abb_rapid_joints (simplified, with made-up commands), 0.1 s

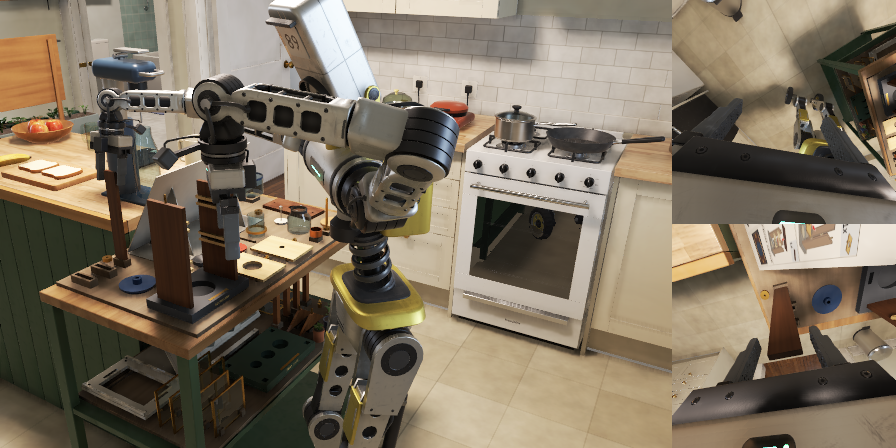R joints 106 45 -116 34 -63 86 121, 567 -482 273, 12 12 -98, -70 71 0, 68. L joints -3 125 27 110 131 -96 32, 328 325 425, 0 0 -100, 0 -100 0, 110. Torso joints 478. Base. Camera 398 1198 804, -24 -89 -38, -97 26 1
T_ROB_R: MoveAbsJ [106.1,45.1,-116.5,33.7,-62.9,86.0,121.3], v10, fine, tool0;
T_ROB_R: g_MoveTo 68.0;
T_ROB_L: MoveAbsJ [-3.3,124.9,27.2,109.6,130.6,-96.4,31.7], v10, fine, tool0;
T_ROB_L: g_MoveTo 110.0;
Set_torso [478.5];
Set_base [0.0,0.0,0.0];

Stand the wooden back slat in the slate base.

T_ROB_R: g_MoveTo 28.8;
